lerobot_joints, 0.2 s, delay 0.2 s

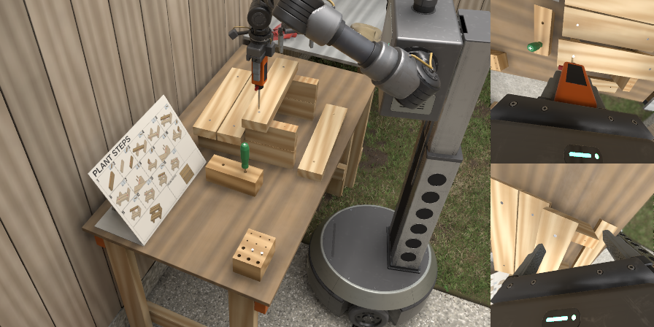R joints 117 37 -118 129 -68 10 63, 428 -252 292, 0 0 -100, -90 -43 0, 110. L joints 124 7 -116 96 -65 31 -15, 518 67 380, -1 0 -100, -23 -97 0, 42. Torso joints 799. Base. Camera 320 1454 1338, 12 -70 -70, -98 -17 0
{"right_j1.pos": 117.3, "right_j2.pos": 36.8, "right_j3.pos": -117.9, "right_j4.pos": 129.0, "right_j5.pos": -68.3, "right_j6.pos": 10.2, "right_j7.pos": 63.1, "right_grip.pos": 100, "left_j1.pos": 123.7, "left_j2.pos": 6.6, "left_j3.pos": -115.8, "left_j4.pos": 96.0, "left_j5.pos": -65.1, "left_j6.pos": 31.4, "left_j7.pos": -14.9, "left_grip.pos": 38, "t1.pos": 799.2, "forward.pos": 0.0, "left.pos": 0.0, "turn_left.pos": 0.0}

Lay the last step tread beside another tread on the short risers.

{"right_j1.pos": 111.6, "right_j2.pos": 25.8, "right_j3.pos": -117.1, "right_j4.pos": 129.0, "right_j5.pos": -64.7, "right_j6.pos": 4.6, "right_j7.pos": 40.8, "right_grip.pos": 100, "left_j1.pos": 127.4, "left_j2.pos": 16.8, "left_j3.pos": -111.9, "left_j4.pos": 104.9, "left_j5.pos": -70.7, "left_j6.pos": 32.0, "left_j7.pos": 6.0, "left_grip.pos": 23, "t1.pos": 800.0, "forward.pos": -0.1, "left.pos": 0.0, "turn_left.pos": 0.0}
